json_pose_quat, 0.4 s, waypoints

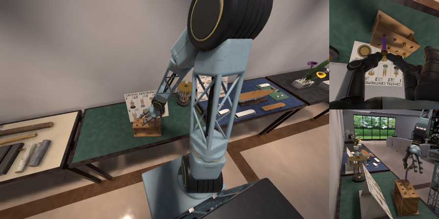R 559 37 267, 35 7 -94, -8 100 4, 9, tips 0 -16 176, 30 109 168, 0 16 178, -30 109 169. Base. Head -22 48. Camera 13 173 964, 62 -25 -74, -38 -93 0
{"arm": {"position": [0.559, 0.037, 0.267], "rotation": [0.178, -0.033, 0.983, 0.028], "gripper": 0.009, "thumb": [0.000, -0.016, 0.176], "index": [0.030, 0.109, 0.168], "middle": [0.000, 0.016, 0.178], "ring": [-0.030, 0.109, 0.169]}, "base": [0.000, 0.000, 0.000], "head": [-0.385, 0.837]}

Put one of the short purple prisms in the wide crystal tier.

{"arm": {"position": [0.570, 0.018, 0.300], "rotation": [0.181, -0.007, 0.983, 0.024], "gripper": 0.000, "thumb": [0.000, -0.012, 0.174], "index": [0.030, 0.110, 0.168], "middle": [0.000, 0.011, 0.176], "ring": [-0.030, 0.110, 0.169]}}
